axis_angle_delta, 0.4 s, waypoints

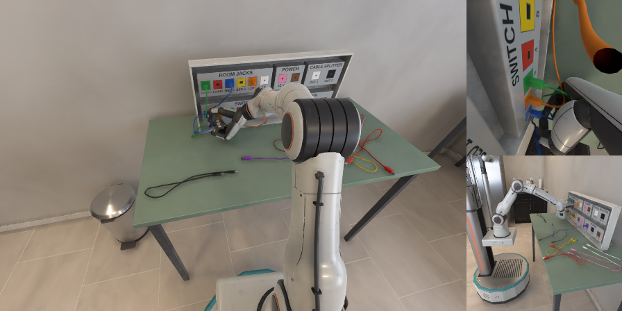R 755 195 100, 36 93 0, 0 0 -100, 0, tips 25 53 155, 26 76 156, 9 61 100, -14 57 89, -30 57 80. Base. Camera 23 149 583, 71 -7 -70, -10 -100 0

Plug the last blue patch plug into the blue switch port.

position: 0.7 -0.1 -0.1; rotation: -0.96 0.20 0.18 0.3; thumb: 0.5 3.4 -2.2; index: 0.7 -2.9 -2.2; middle: 0.0 0.0 -0.7; ring: 0.0 0.1 -0.7; little: 0.0 0.2 -0.5
base: 0.0 0.0 0.1
